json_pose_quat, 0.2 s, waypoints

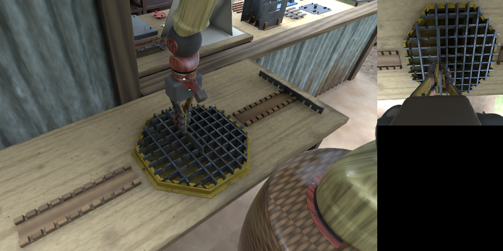R 499 93 126, 2 -2 -100, 9 -100 2, 5. Base. Camera 13 376 662, 61 -38 -69, -50 -86 3
{"arm": {"position": [0.499, 0.093, 0.126], "rotation": [0.009, 0.999, 0.046, 0.008], "gripper": 0.005}, "base": [0.000, 0.000, 0.000]}

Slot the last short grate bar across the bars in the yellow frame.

{"arm": {"position": [0.491, 0.190, 0.115], "rotation": [0.001, 0.999, 0.047, -0.002], "gripper": 0.000}}
